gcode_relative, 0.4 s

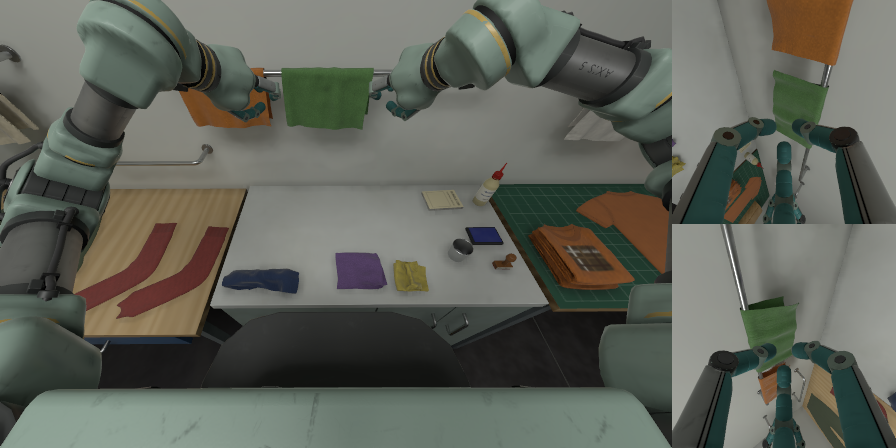R 596 -108 896, 79 26 -56, -61 48 -64, 22, tips 0 -19 147, 17 9 147, -17 10 146. L 594 149 895, 79 -26 -56, 61 49 63, 23, tips 0 19 147, 16 -9 147, -17 -10 146. Base. Head 0 52. Camera 102 0 1096, 62 0 -79, 0 -100 0

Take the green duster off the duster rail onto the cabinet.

T1 G91 G1 X0.4 Y0.2 Z12.4 A0.0 B0.0 C0.0 S23.0
T2 G91 G1 X0.1 Y0.1 Z12.3 A0.0 B0.0 C0.0 S22.4
